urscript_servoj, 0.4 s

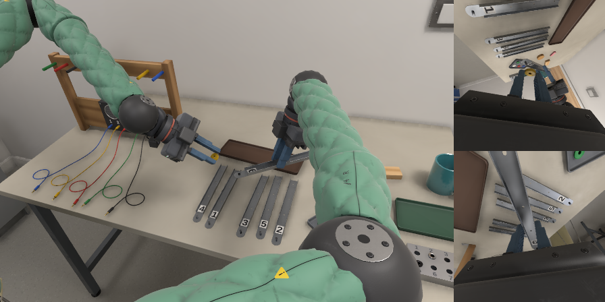R joints 88 12 -94 70 108 -92 -110, 838 109 143, -34 7 -94, -20 -98 0, 23. L joints 116 55 -129 137 34 -48 -139, 673 166 196, 68 -31 -67, 71 50 49, 21. Torso joints 655. Camera 445 -411 679, 33 72 -61, 88 -47 -8
servoj([1.5393, 0.2035, -1.6323, 1.2294, 1.8863, -1.6081, -1.9243]) # right
rq_move(201) # right
servoj([2.0234, 0.9648, -2.2453, 2.3849, 0.6012, -0.8322, -2.4183]) # left
rq_move(206) # left
set_torso([0.655])

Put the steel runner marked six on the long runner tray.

servoj([1.5424, 0.2106, -1.6272, 1.2272, 1.8848, -1.5967, -1.8751]) # right
rq_move(255) # right
servoj([2.0180, 0.9349, -2.1968, 2.3430, 0.8156, -0.8668, -2.2633]) # left
rq_move(217) # left
